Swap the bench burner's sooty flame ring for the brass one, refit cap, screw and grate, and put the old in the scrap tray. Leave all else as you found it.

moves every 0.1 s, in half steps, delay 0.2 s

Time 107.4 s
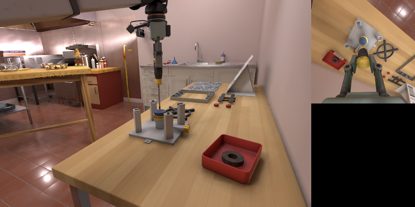C516 R503506413500600500500500600033e486454395

R502506501500652500500
R500506500500652500500
R501506498500652500500
R501506498500652500500
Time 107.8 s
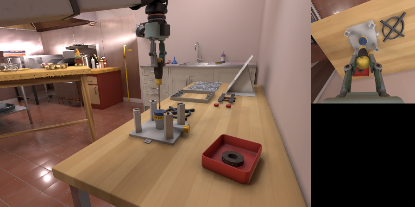C516 R503506413500600500575500566033e486454395

R501506498500652500500
R500506500500644500500
R500506500500604500500
R500506500500558500500
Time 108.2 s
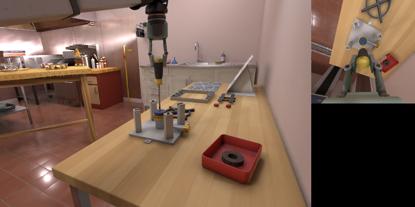C516 R503506413500600500599500488033e486455395

R500506500500524500500
hold
hold
hold
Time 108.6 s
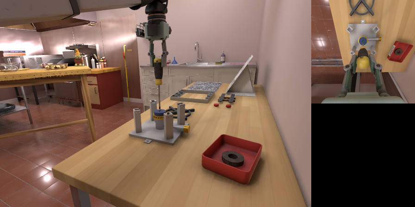C516 R503506413500600500589500455033e486455395

R500500500500494500500
R500494500500480500500
R499492502500440500500
R499492502500398500500
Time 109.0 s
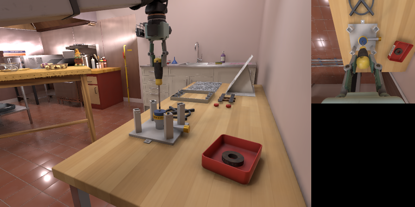C516 R503506413500600500590500456033e486455395

R499496502500368500500
R499500502500354500500
R499500502500348500500
R499500502500346500500
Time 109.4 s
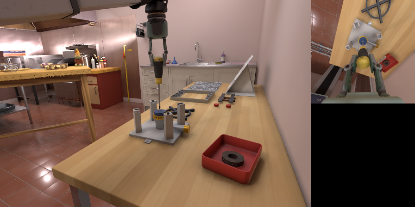C516 R503505413500600500600500509033e486454395

R499500502500346500500
R500500500500346500500
R498500499500346500500
R498498499500346500500
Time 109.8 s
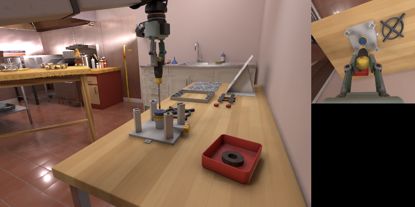C516 R503505413500600500558500582033e486454395

R498498499500346500500
R498498499500346500500
R498500499500346500500
R498500499500346500500
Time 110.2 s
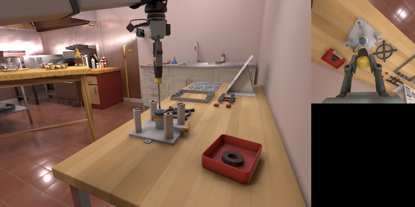C516 R502505413500600500475500597033e486454395

R500500500500346500500
R501500498500346500500
R501500498500346500500
R501500498500346500500
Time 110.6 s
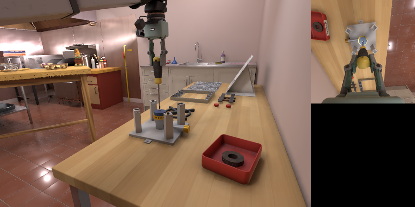C516 R502505413500600500410500544033e486454395

R501500498500346500500
R501500498500346500500
R501500498500346500500
R500500500500354500500
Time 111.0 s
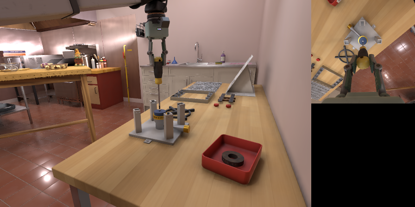C516 R502505413500600500408500460033e486454395

R500506500500398500500
R500512500500454500500
R500512500500530500500
R498508499500590500500
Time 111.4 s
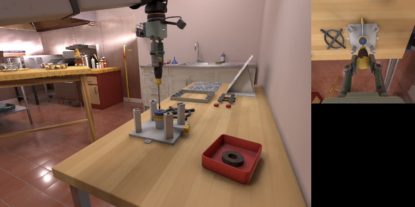C516 R502506413500600500457500410033e486454395

R499506502500630500500
R499506502500648500500
R499506502500656500500
R499506502500658500500
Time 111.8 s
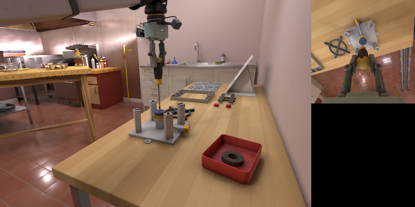C516 R502506413500600500422500438033e486455395

R499506502500658500500
R501506503500658500500
R501506503500658500500
R502506501500658500500
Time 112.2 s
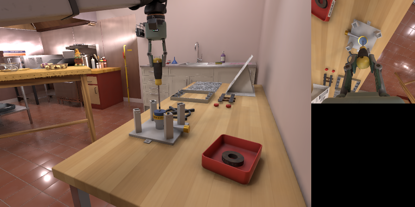C516 R502506413500600500402500520032e485455395

R502506501500656500500
R502506501500656500500
R502506501500658500500
R502506501500658500500
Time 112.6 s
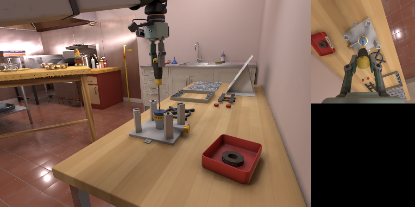C516 R502506413500600500452500588032e486455395

R502506501500658500500
R502506501500658500500
R503506499500658500500
R503506499500658500500
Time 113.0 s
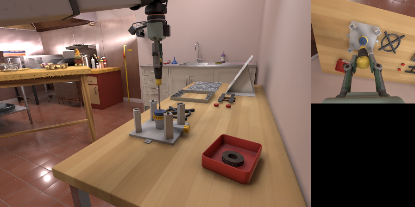C516 R503506413500600500536500593032e486455395

R501506498500658500500
R501506498500656500500
R501506498500656500500
R500506500500650500500
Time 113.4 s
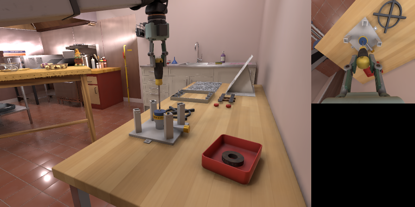C516 R503506413500600500595500532032e486455395

R500506500500610500500
hold
R500506500500526500500
hold
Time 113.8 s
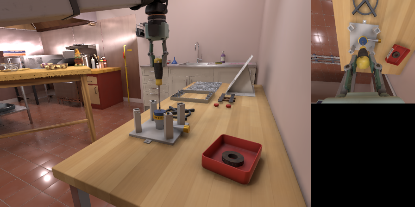C516 R503506413500600500592500460032e486455395

hold
hold
R500500500500496500500
R500494500500482500500
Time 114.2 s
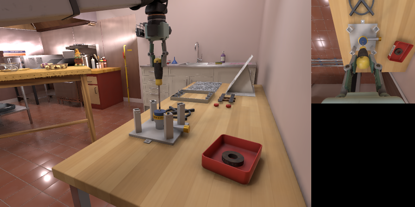C516 R503506413500600500589500455033e486455395

R499492502500442500500
R499492502500400500500
R499496502500368500500
R499500502500354500500
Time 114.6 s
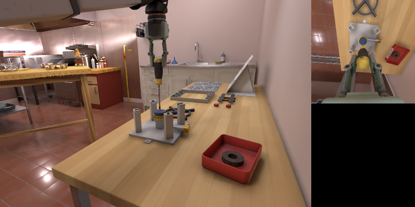C516 R503506413500600500596500471032e486454395

R500500500500348500500
R500500500500346500500
R499500502500346500500
R499500502500346500500
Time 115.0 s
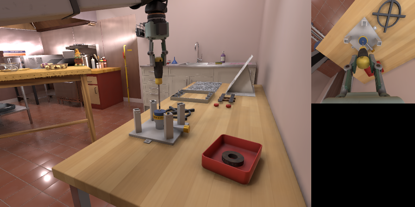C516 R503505413500600500587500549032e486454395

R497498501500346500500
R498498499500346500500
R498498499500346500500
R498500499500346500500
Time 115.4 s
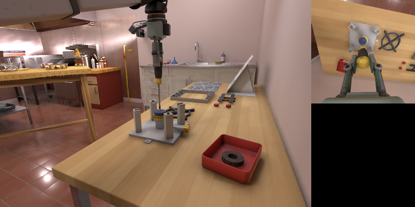C516 R503505413500600500519500598032e486454395

R500500500500346500500
R500500500500346500500
R501500498500346500500
R499500497500346500500
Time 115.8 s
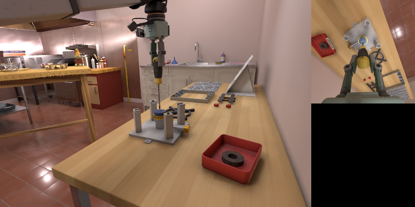C516 R502505413500600500437500578032e486454395

R499500497500346500500
R499500497500346500500
R501500498500346500500
R501500498500346500500
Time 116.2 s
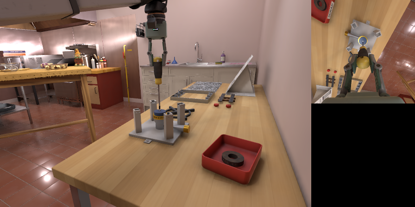C516 R502505413500600500400500503032e486454395

R502500501500346500500
R502500501500354500500
R500506500500396500500
R500512500500454500500
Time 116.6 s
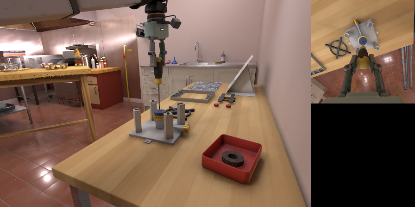C516 R502505413500600500433500426032e486454395

R500512500500530500500
R498508499500592500500
R499508502500630500500
R499508502500648500500
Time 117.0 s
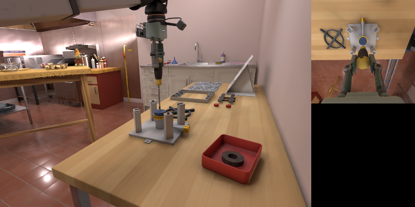C516 R502506413500600500450500414033e486455395

R499508502500654500500
R499508502500656500500
R499508502500658500500
R501508503500658500500
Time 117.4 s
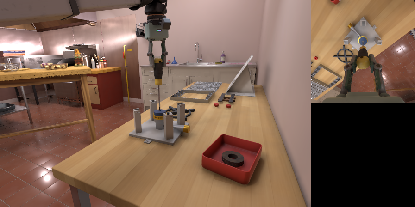C516 R502506413500600500403500476032e486455395

R501508503500658500500
R501508503500658500500
R502508501500658500500
R502508501500658500500
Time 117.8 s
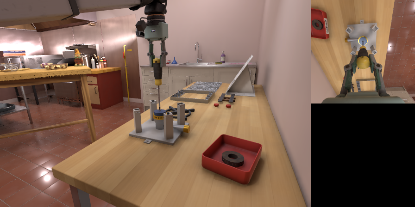C516 R502506413500600500419500559032e485455395

R502508501500658500500
R502508501500658500500
R502508501500658500500
R503508499500656500500
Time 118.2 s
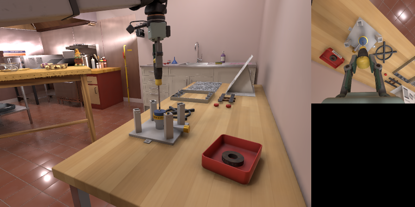C516 R502506413500600500493500600032e486455395

R503508499500656500500
R503508499500658500500
R503508499500658500500
R501508498500658500500
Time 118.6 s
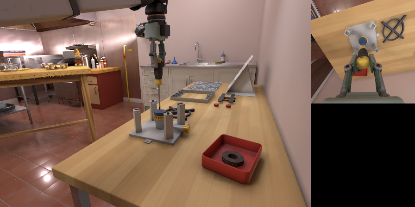C516 R503506413500600500572500570032e486455395

R501508498500658500500
R500508500500650500500
R500508500500610500500
hold
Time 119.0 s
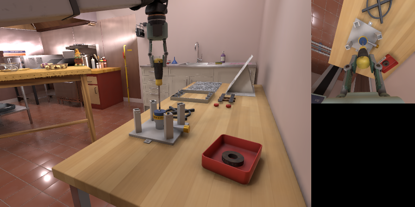C516 R503506413500600500599500490032e486455395

hold
hold
hold
hold
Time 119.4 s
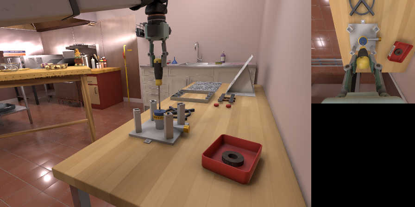C516 R503506413500600500590500455032e486455395

R500500500500496500500
R500494500500482500500
R500492500500442500500
R499492502500400500500
R499496502500368500500
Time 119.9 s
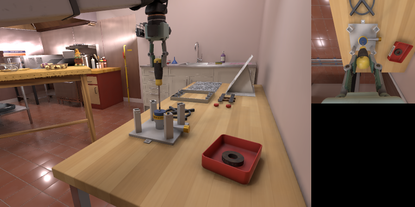C516 R503506413500600500591500458032e486455395

R501500503500354500500
R499500502500348500500
R499498502500346500500
R499498502500346500500
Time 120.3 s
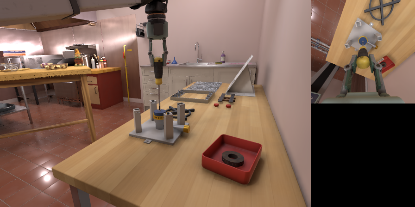C516 R503506413500600500598500520032e486454395

R500500500500346500500
R498500499500346500500
R498500499500346500500
R498500499500346500500
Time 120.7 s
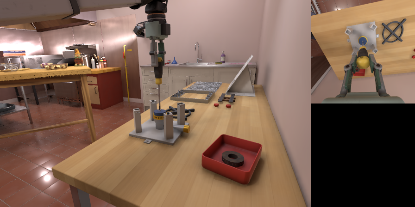C516 R503505413500600500549500587032e486454395

R498500499500346500500
R498500499500346500500
R498500499500346500500
R498500499500346500500
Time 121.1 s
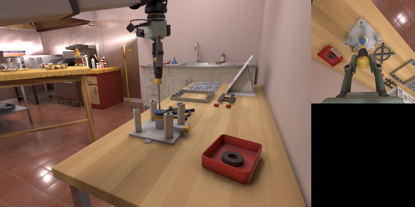C516 R502506413500600500465500594032e486454395

R500500500500346500500
R501500498500346500500
R501498498500346500500
R501498498500346500500
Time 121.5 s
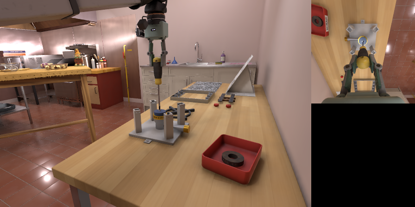C516 R502506413500600500406500534032e486454395

R501498498500346500500
R501500498500346500500
R501502498500354500500
R500506500500398500500
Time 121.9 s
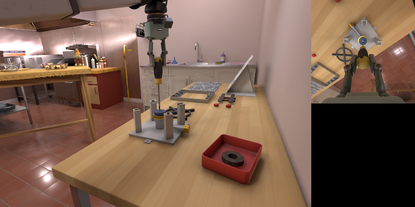C516 R502505413500600500413500451032e486454395

R500512500500454500500
R500510500500530500500
R498508499500590500500
R499506502500630500500
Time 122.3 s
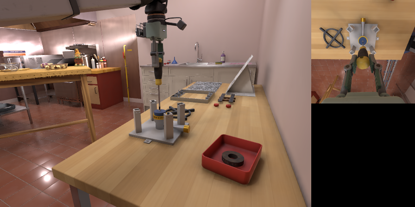C516 R503506413500600500459500409032e486455395

R499506502500648500500
R499506502500654500500
R499506502500656500500
R499506502500658500500
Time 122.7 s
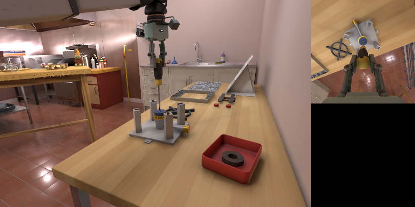C516 R502506413500600500416500446032e485455395

R501506503500658500500
R501506503500658500500
R502506501500658500500
R502506501500658500500
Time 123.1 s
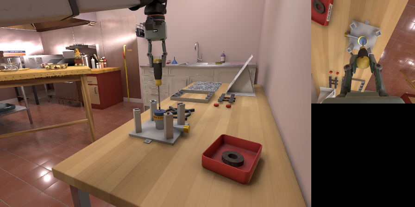C516 R502507413500600500405500530032e485455395

R502506501500658500500
R502506501500658500500
R502506501500656500500
R502506501500656500500
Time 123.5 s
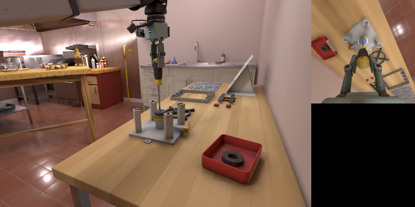C516 R502507413500600500461500592032e486455395

R503506499500658500500
R503506499500658500500
R503506499500658500500
R501506498500658500500
